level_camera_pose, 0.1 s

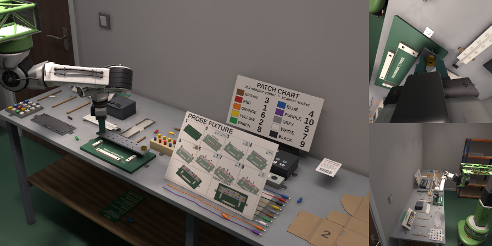R -365 1009 1731, 0 100 0, -17 0 99, 27. Base. Camera 1079, 1 49 87, 100 -3 0
R409752683500600500483500599027 B500500500

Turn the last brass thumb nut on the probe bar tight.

R409752683500600501535499594000
